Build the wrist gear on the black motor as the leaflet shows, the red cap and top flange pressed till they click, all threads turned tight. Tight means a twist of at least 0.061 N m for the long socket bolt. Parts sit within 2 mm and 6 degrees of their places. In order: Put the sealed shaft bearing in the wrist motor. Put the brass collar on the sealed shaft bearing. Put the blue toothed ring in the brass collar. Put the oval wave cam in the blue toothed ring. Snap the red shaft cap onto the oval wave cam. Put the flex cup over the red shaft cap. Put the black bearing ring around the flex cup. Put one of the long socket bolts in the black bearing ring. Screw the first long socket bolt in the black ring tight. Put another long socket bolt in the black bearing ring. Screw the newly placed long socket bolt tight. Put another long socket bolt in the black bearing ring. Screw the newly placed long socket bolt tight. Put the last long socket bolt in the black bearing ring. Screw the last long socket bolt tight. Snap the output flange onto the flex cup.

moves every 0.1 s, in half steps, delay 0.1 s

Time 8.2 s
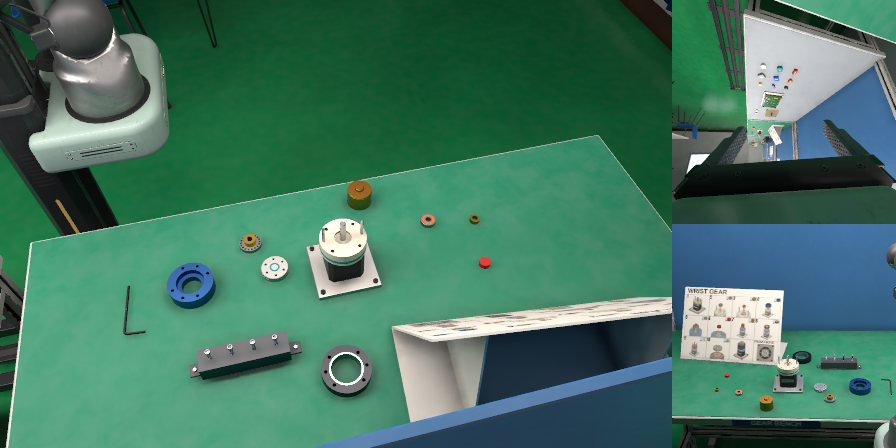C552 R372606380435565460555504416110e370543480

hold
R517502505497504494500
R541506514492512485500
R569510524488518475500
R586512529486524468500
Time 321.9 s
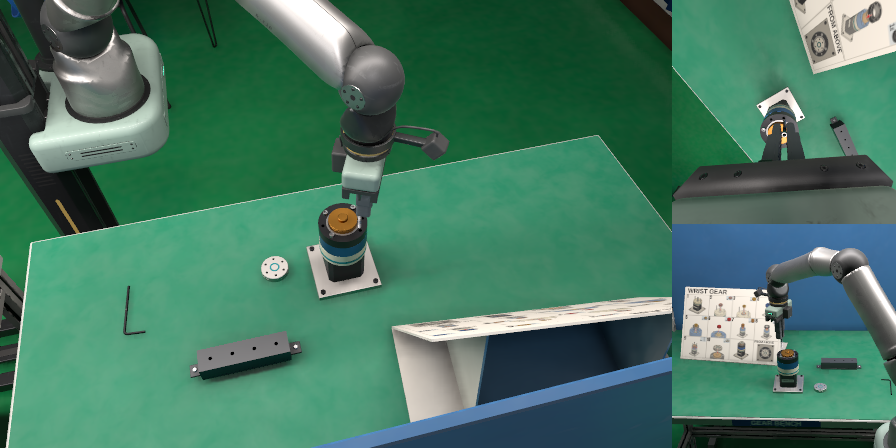C552 R510659381500600500480500402007e441570430

R500500500
hold
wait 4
R500502500
R500504500
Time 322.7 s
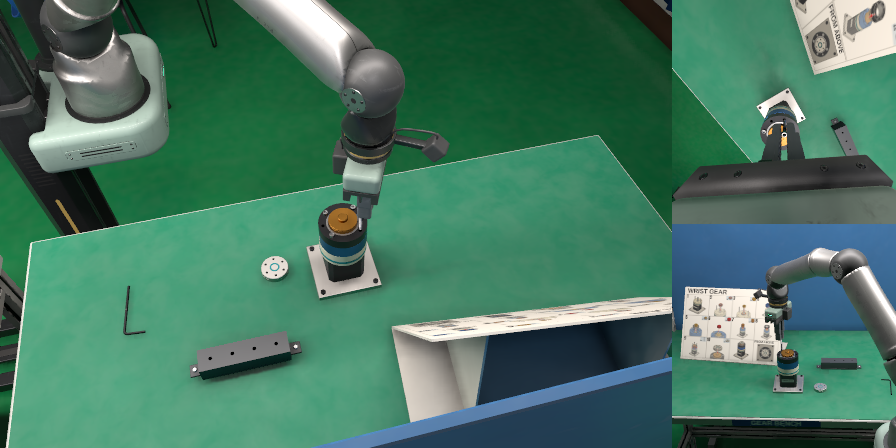C552 R511659381500600500480500402007e441570430

R500504500
R500506500
R500508500
R500510500
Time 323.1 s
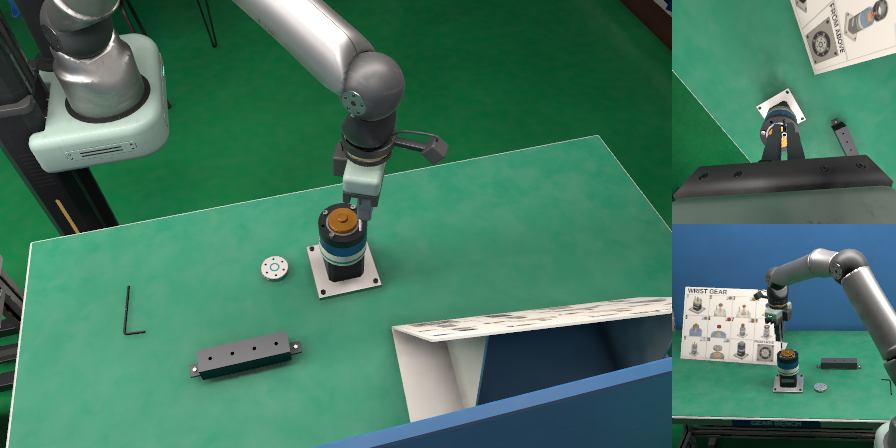C552 R511660381500600500480500402007e441570430

R500512500
R500512500
R500512500
R500510500e497504492
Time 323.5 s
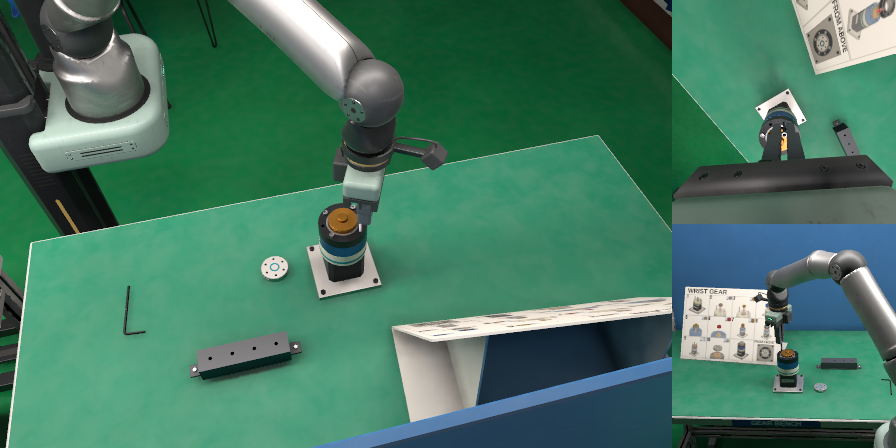C552 R511663381500600500480500402007e442571430

R500510500
R500510500
R501510501
R501514501
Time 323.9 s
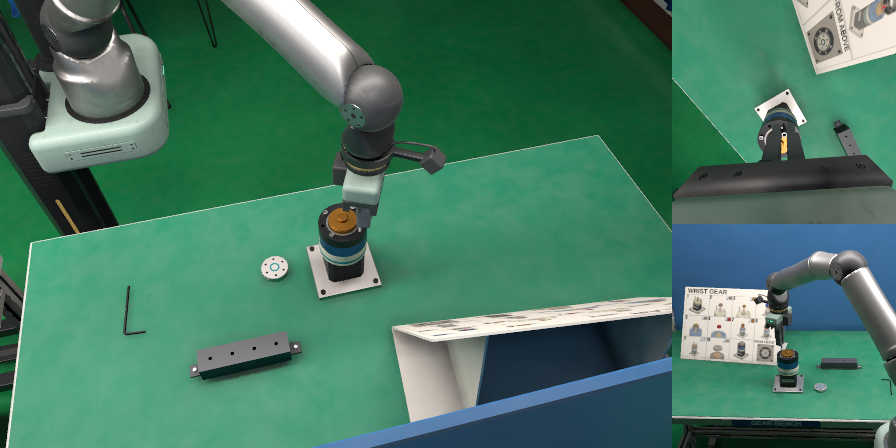C552 R510664381500600500480500402007e442572428

R500500500
hold
hold
hold
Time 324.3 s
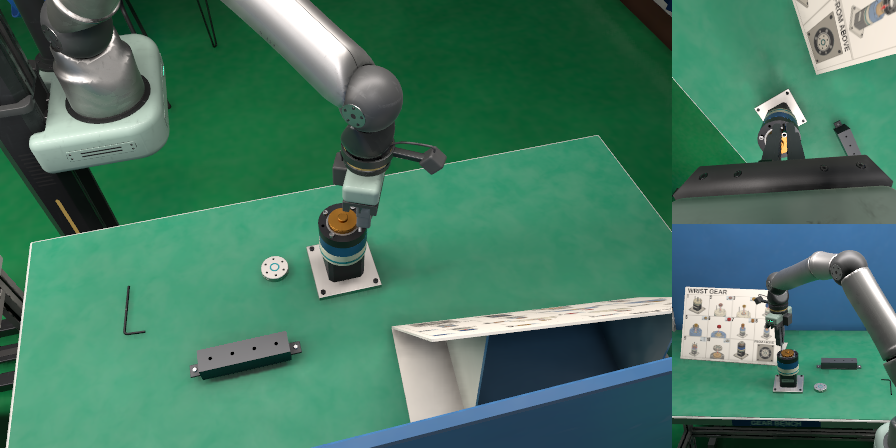C552 R510664381500600500480500402007e442572428

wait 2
R501500501
hold
R501498501
R501500501
R501502501
R500508500
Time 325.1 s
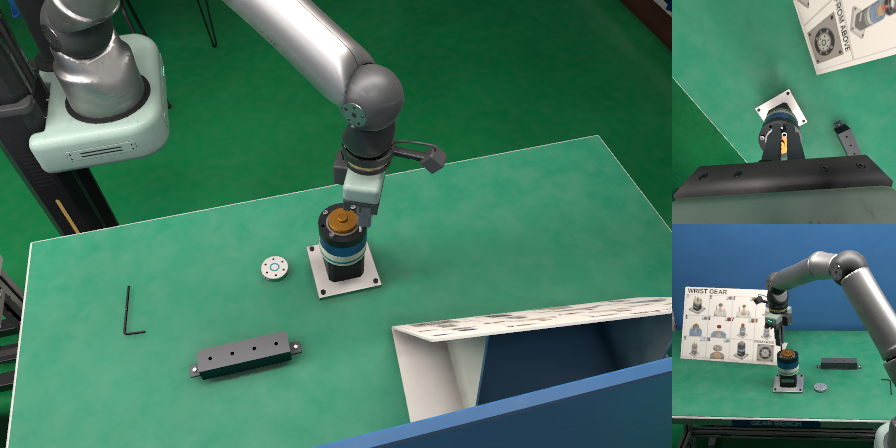C552 R511665381500600500480500402007e442572429

R500510500
R500512500
R500512500
R500512500
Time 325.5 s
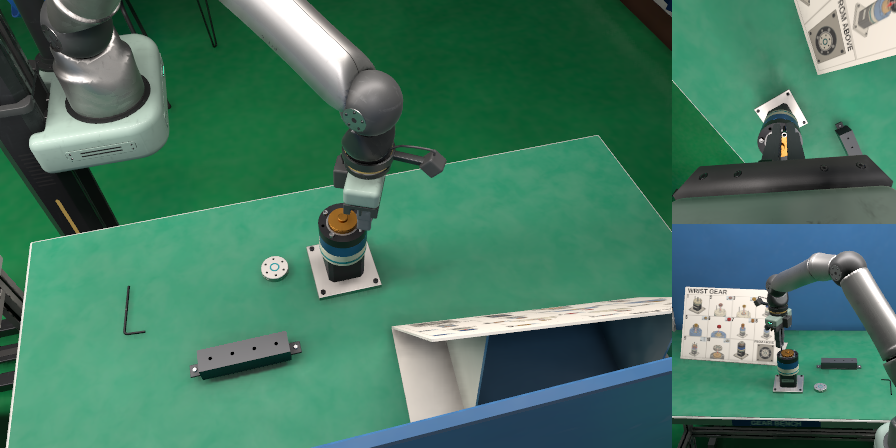C552 R511667381500600500480500402007e442572428

R500510500
R499512501
R500512500
R500512500
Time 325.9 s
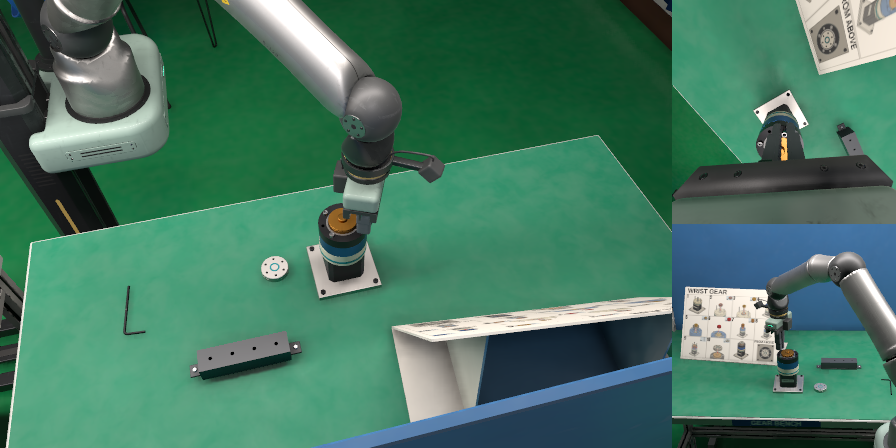C552 R511669381500600500480500402007e443573428

R500508500
hold
hold
R500500500500546500500
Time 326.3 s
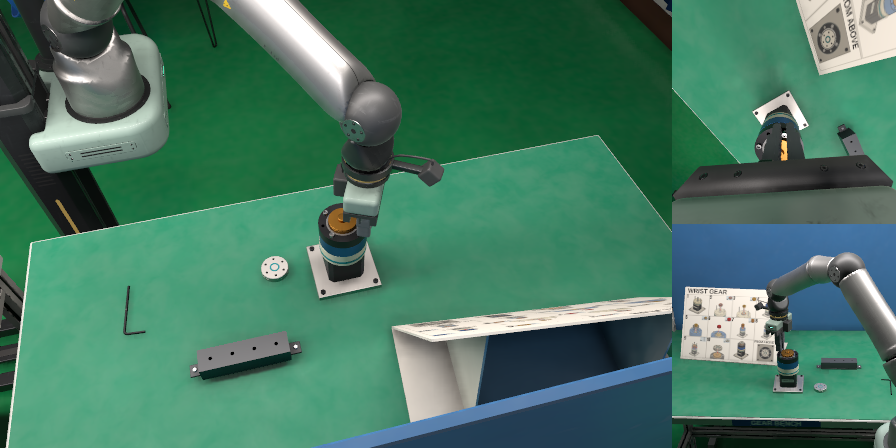C552 R511670381500600500480500402007e443574428

R498500496500592500500
R497500497500608500500
R497500497500604500500
R499500499500566500500
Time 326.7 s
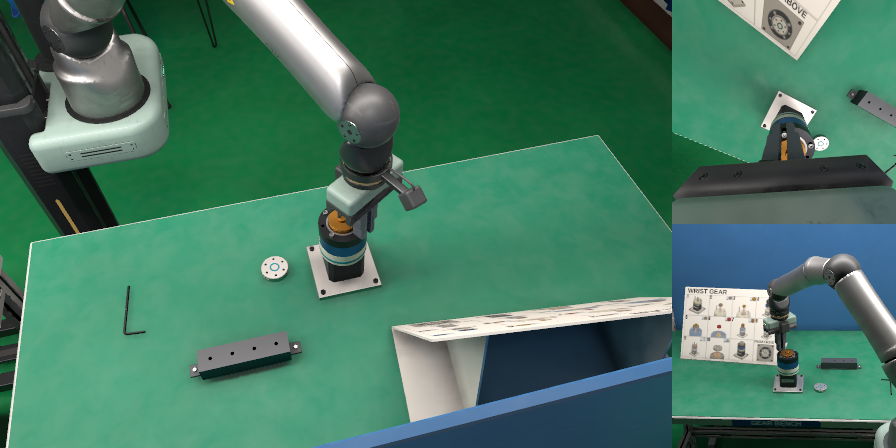C552 R510671380500600500424500435007e446574431

R500500500500516500510
R503500503500462500505
R504500501500422500500
R503500500500404500500
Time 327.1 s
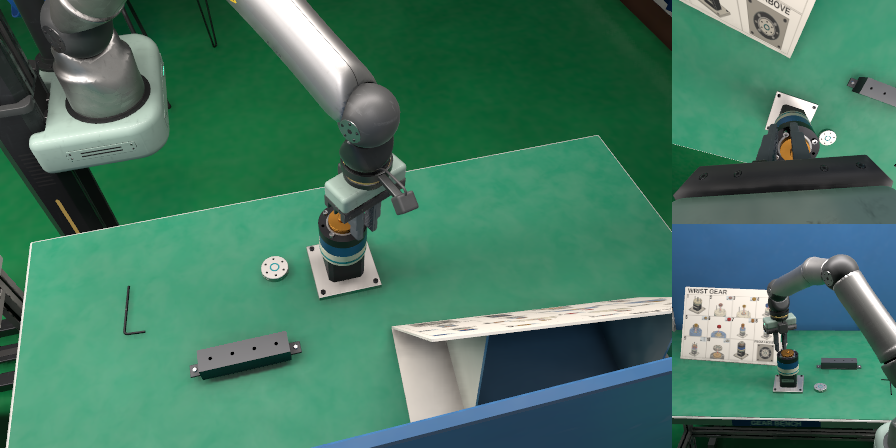C552 R510671380500600500426500433017e447574432

R502502504500398500500
R502502507500398500500
R500500506500408500500
R500500503500444500500
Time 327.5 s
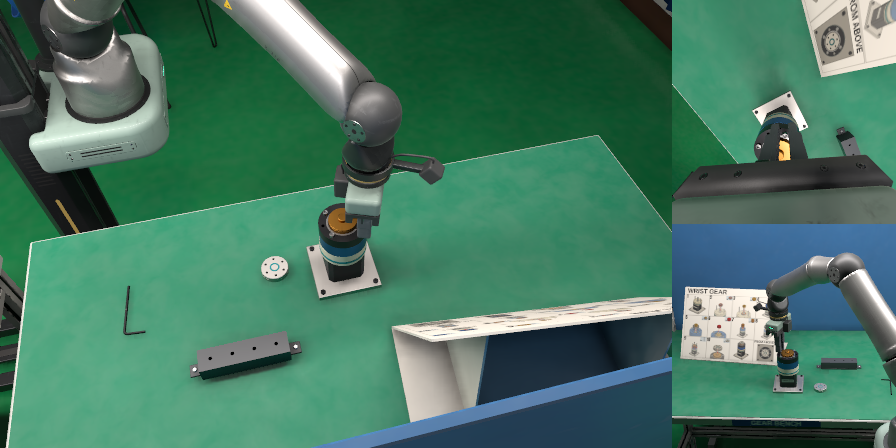C552 R511671381500600500493500400012e443574428

R500500500500488500488
R500500497500544500500
R500500494500592500500
R497500494500610500500
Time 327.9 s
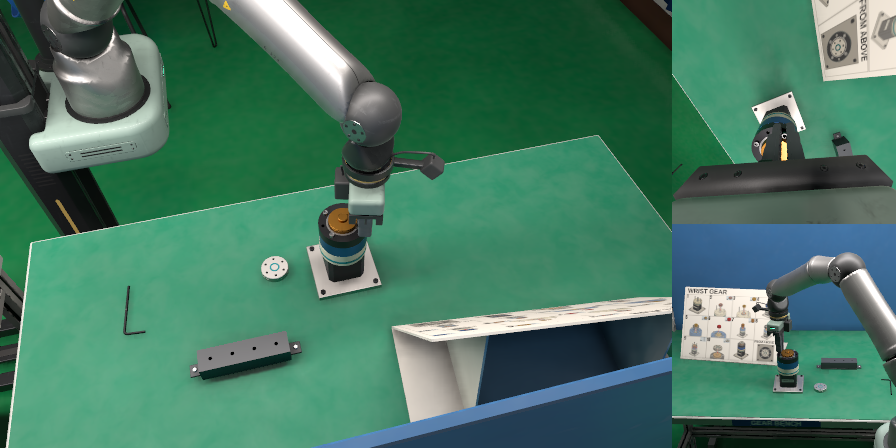C552 R511671381500600500484500401007e443574427

R497500494499612501500
R496500496499610501500
R496500496500602500500
R497500497500564500500
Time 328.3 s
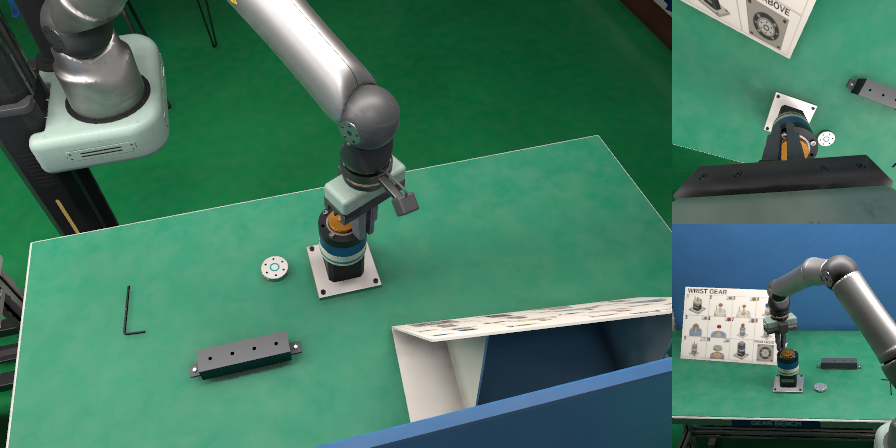C552 R510671380500600500415500447007e447574432

R500500500500514500510
R503500503500456500505e488498486
R503500503500410500500
R503500503500390500500
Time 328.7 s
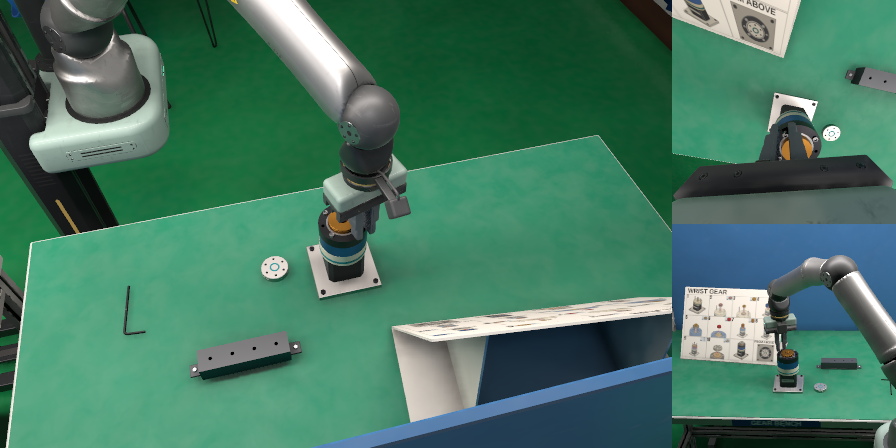C552 R510671380500600500426500433012e446574431

R506500505500388500500
R504500507500390500500
R500500506500396500500
R499500504500436500500
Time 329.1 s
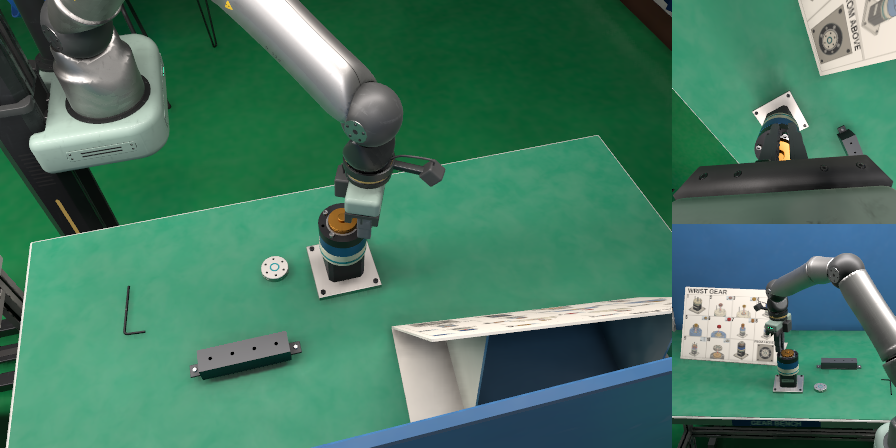C552 R511671381500600500501500400012e443574427

R501500501500488500488
R501500499500546500500
R500500494500590500500
R497500494500608500500
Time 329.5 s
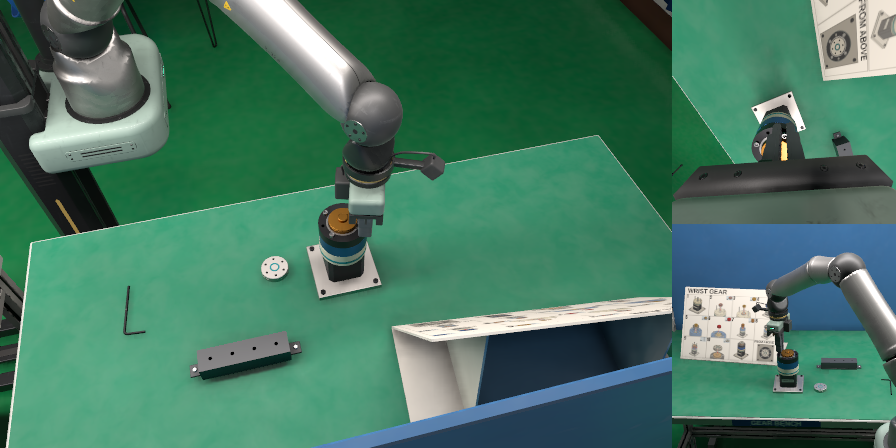C552 R511671381500600500474500403007e444574428

R497500494500612500500
R496500496500612500500
R494500497500602500500
R496500499500562500500
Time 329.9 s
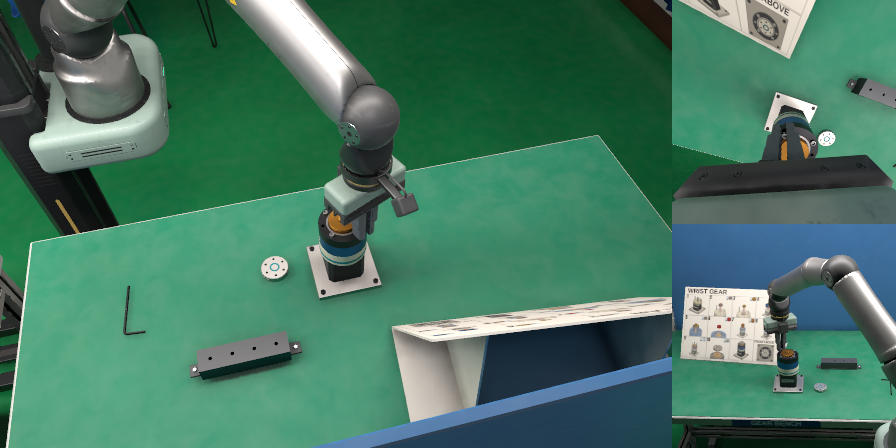C552 R510671380500600500415500447007e447574432

R500500500500514500510
R503500503500456500505
R504500504500410500500
R503500503500392500500
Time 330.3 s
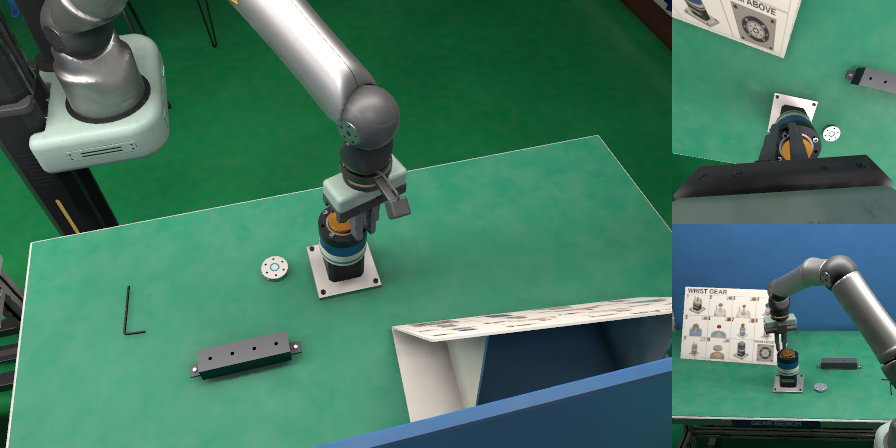C552 R510671380500600500426500433012e447574432

R504498504500388500500
R503498506500388500500
R500500506500396500500
R499500504500436500500
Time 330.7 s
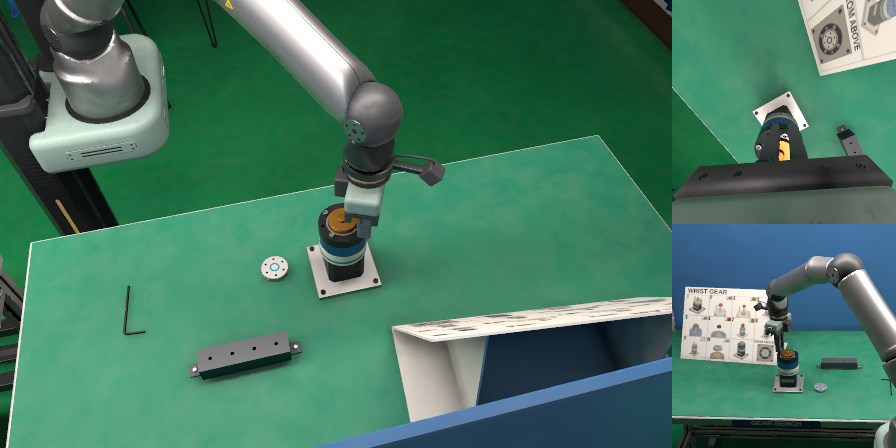C552 R511671381500600500491500400012e444574428

R501500501500486500488
R500500497500546500500e503500503
R500500494500592500500
R497500494500608500500
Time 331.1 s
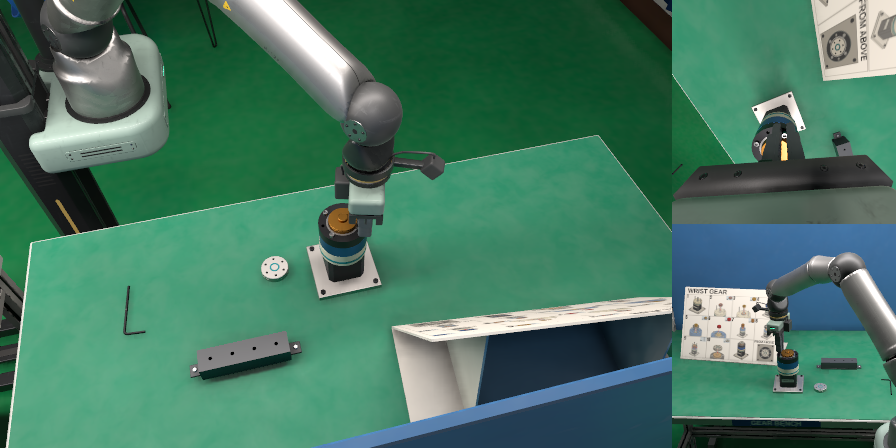C552 R511671381500600500484500401007e443574427

R497500494500610500500
R496500496500612500500
R496500496499604501500
R497500497499562501500
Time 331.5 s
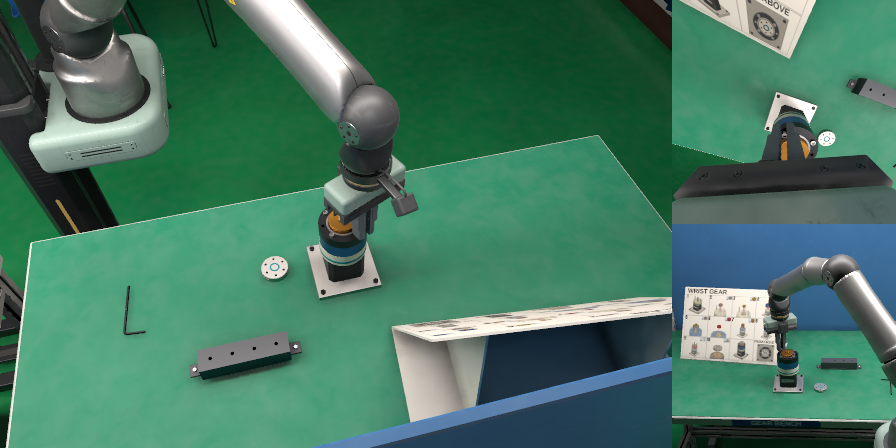C552 R510671380500600500415500447007e446574432

R500500500500512500510
R503500503500456500505
R504500504500410500500
R504500504500392500500
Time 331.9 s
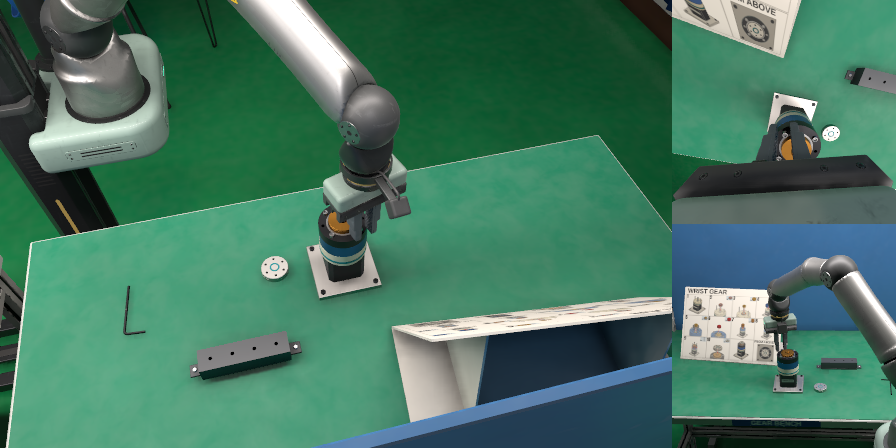C552 R510671380500600500419500441017e447574433

R504500504500388500500
R503500506500388500500
R500500506500398500500
R499500504500438500500
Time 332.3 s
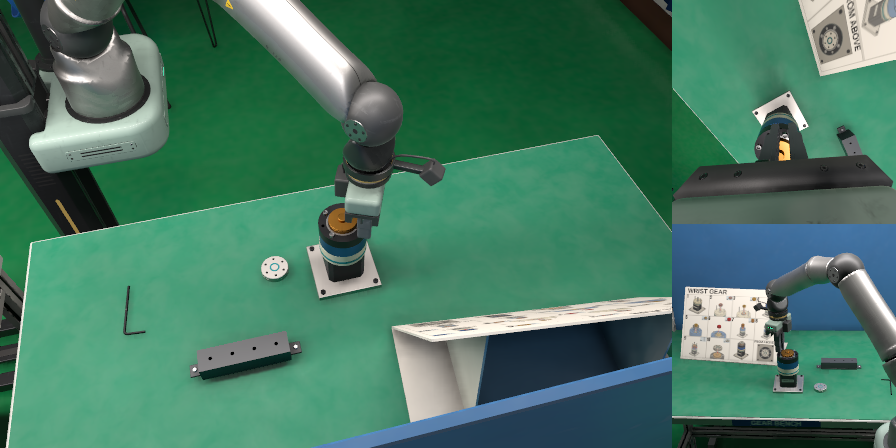C552 R511671381500600500491500400012e444574428

R501500501500486500488
R500500497500544500500
R500500494500592500500
R497500494500610500500
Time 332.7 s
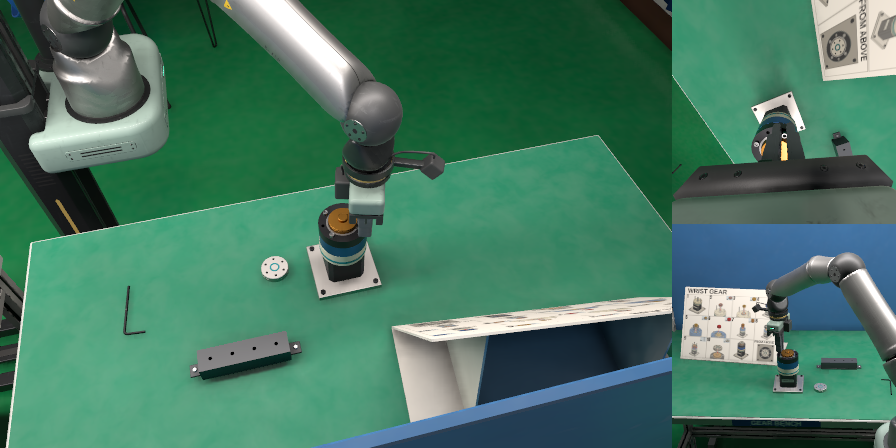C552 R511671381500600500484500401007e443574427

R497500494500612500500
R496500496500610500500
R496500496500602500500
R497500497500564500500
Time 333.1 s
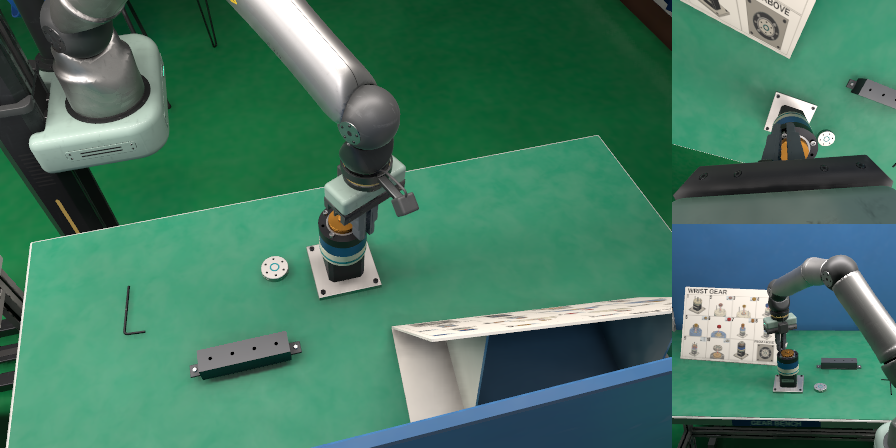C552 R510671380500600500415500447007e447574432

hold
R500500500
hold
R500500500500492500510
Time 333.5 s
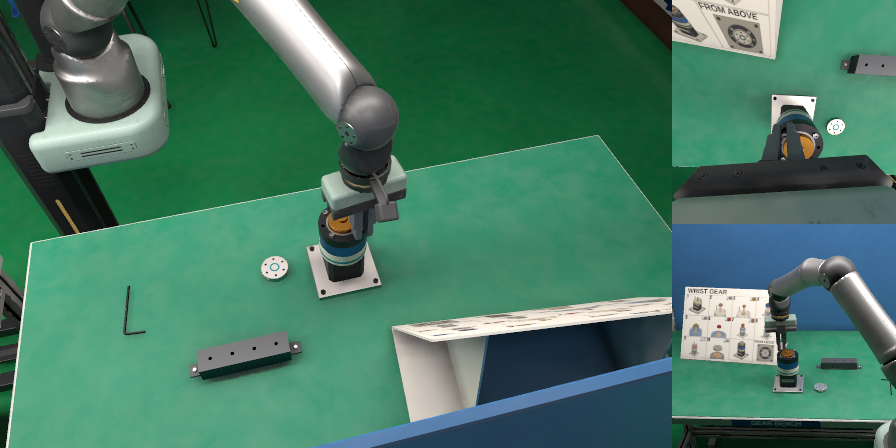C552 R510671380500600500407500463007e448574434

R503500503500452500505e488498486
R504500504500410500500
R504500504500392500500
R506500505500390500500
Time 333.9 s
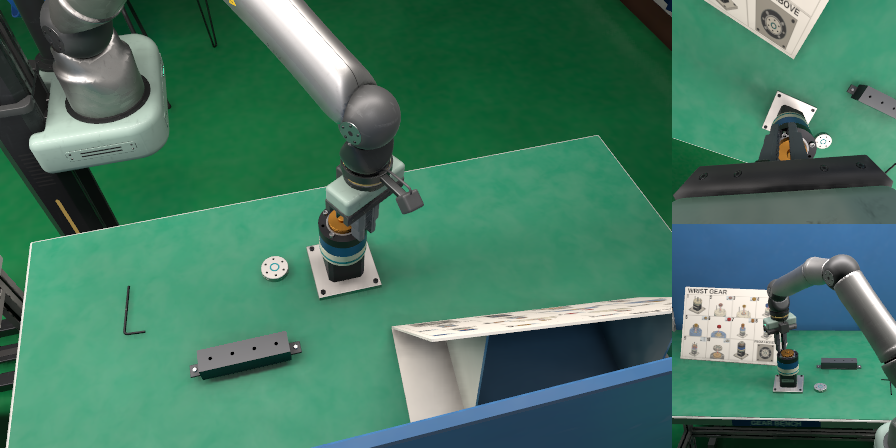C552 R510671380500600500434500425012e446574431

R503500506500390500500
R500500506500396500500
R499498504500436500500
R500500500500488500488
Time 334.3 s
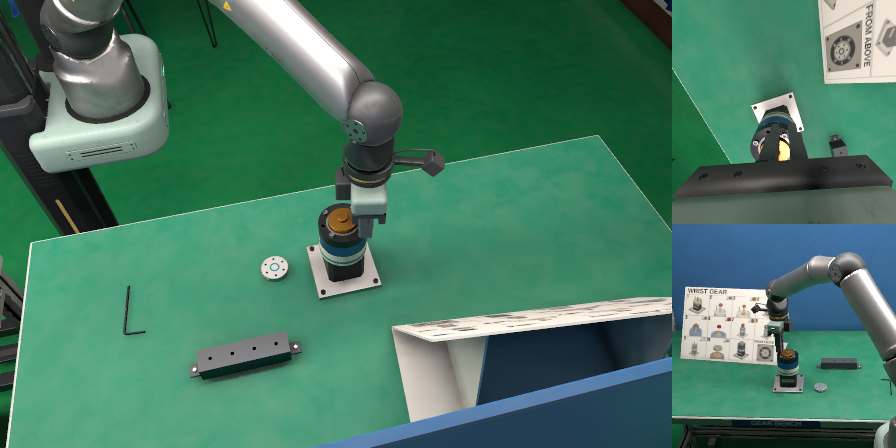C552 R511671382500600500506500400012e443574427

R500500497500546500500
R501500496500590500500
R500500494500608500500
R497500494500612500500
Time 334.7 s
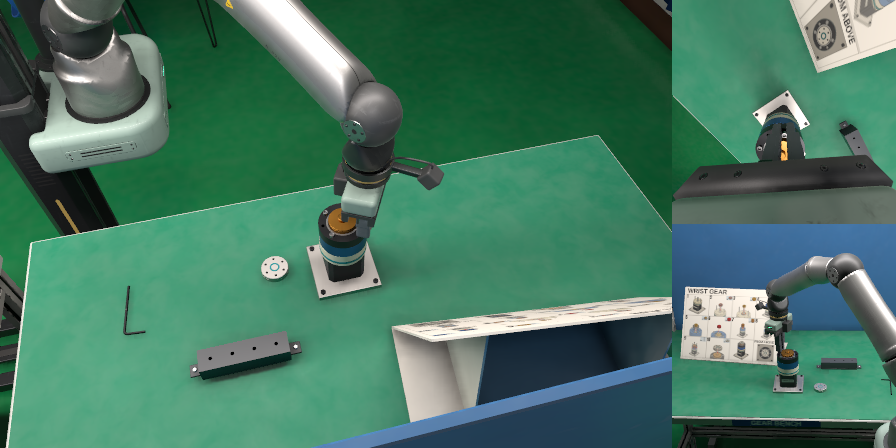C552 R511671381500600500464500407007e444574428

R496500496500612500500
R496500496499604499500
R497500497500562500500
R500500500500512500510
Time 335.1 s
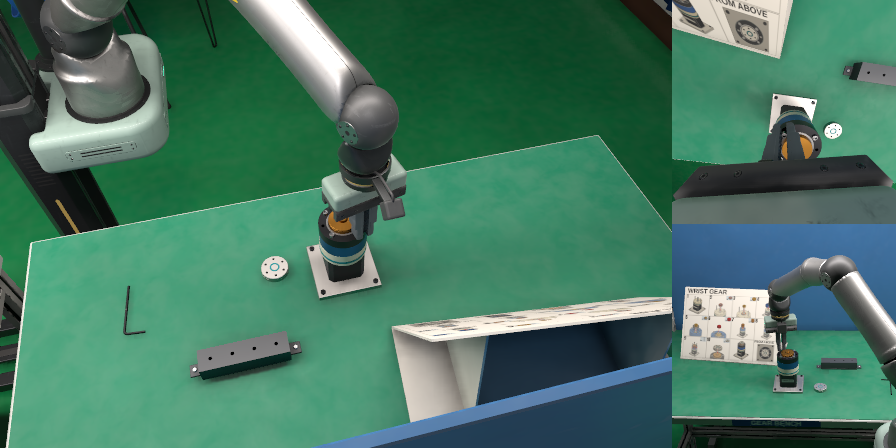C552 R510671380500600500408500460007e448574433

R503500500500456500505
R503500503500410500500
R504500504500392500500
R504500507500390500500
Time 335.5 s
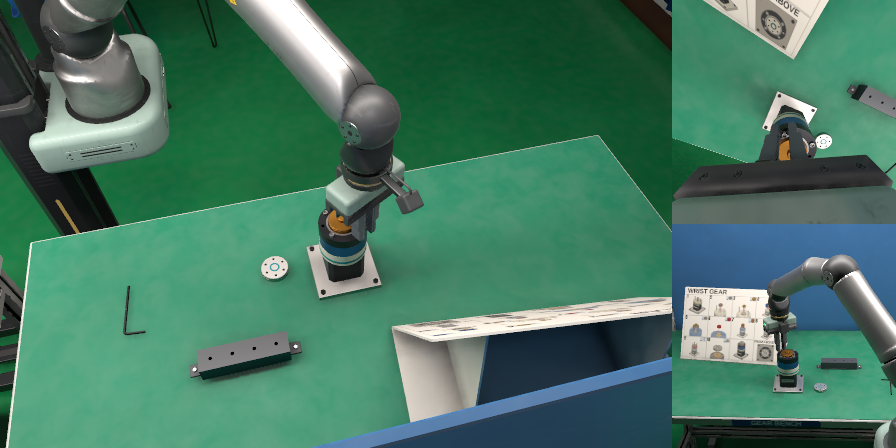C552 R510671380500600500433500425012e447574432

R503500506500388500500
R500500506500396500500e478498474
R500500506500436500500
R500500500500486500488
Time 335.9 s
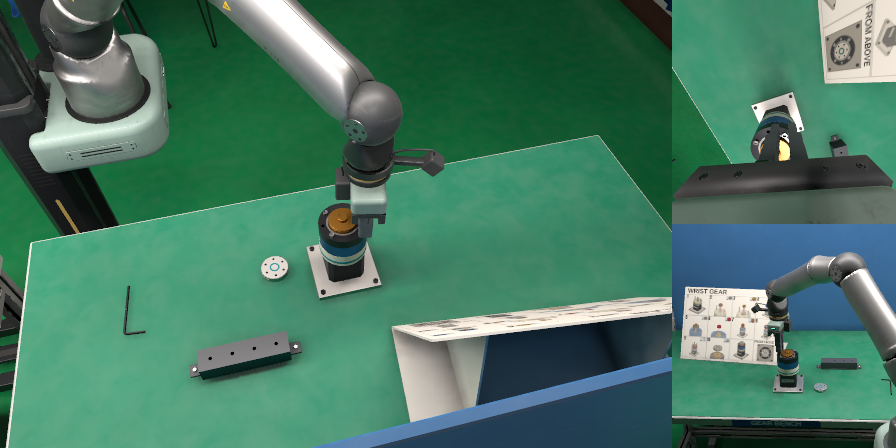C552 R511671382500600500506500400012e443574427

R501500499500546500500
R500500494500592500500
R497500494500608500500
R497500494500610500500
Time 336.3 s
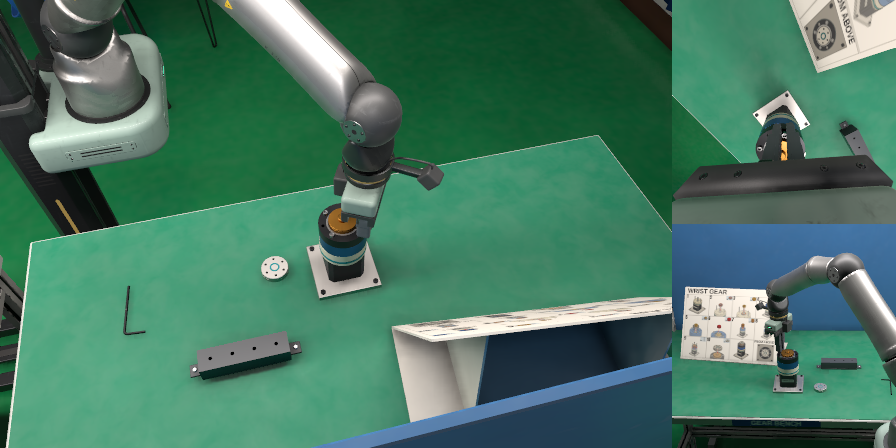C552 R511671381500600500463500407007e444574428

R496500496500612500500
R496500496500604500500
R497500497500562500500
R500500500500512500510
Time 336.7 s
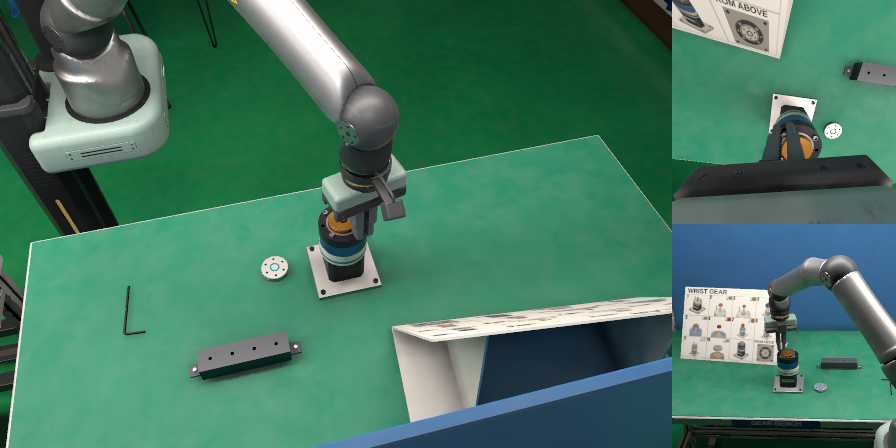C552 R510671380500600500408500460007e447574433

R503500503500456500505
R504500504500410500500
R504500504500392500500
R504500504500388500500
